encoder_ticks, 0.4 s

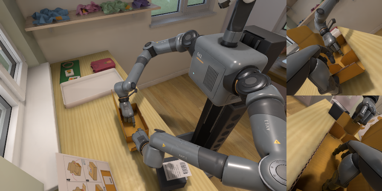R joints 43 55 -62 103 92 -51 -49, 499 -98 18, 0 1 -100, -1 100 1, 57, tips 17 -4 124, 28 95 125, 6 44 72, -13 40 64. L joints 55 75 -75 116 123 -27 -58, 483 107 85, 6 -28 -96, -18 94 -28, 22, tips 17 -20 108, 26 -72 109, 6 -44 75, -13 -41 67. Torso joints 680. Base. Camera 565 489 783, -19 -70 -69, -96 28 -2
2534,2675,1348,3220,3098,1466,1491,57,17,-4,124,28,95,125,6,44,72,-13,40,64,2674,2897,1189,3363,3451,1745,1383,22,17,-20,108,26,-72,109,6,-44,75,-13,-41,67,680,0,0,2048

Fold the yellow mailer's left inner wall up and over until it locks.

2530,2664,1337,3203,3088,1471,1485,39,17,5,125,27,90,126,6,44,67,-13,40,59,2732,2835,1178,3383,3411,1805,1487,21,17,-21,107,26,-73,109,6,-44,75,-13,-41,67,680,0,0,2048
